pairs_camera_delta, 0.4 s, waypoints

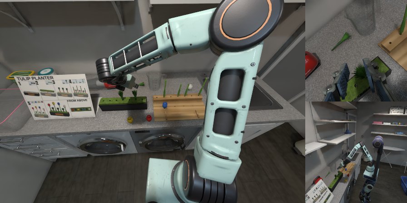R -118 -100 636, 13 1 99, 92 36 -13, 32. Base. Camera 652, 0 -64 -77

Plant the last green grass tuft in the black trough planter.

position x=+1 y=-56 z=+80 rotation rx=-5.8 ry=+5.1 rz=+20.2
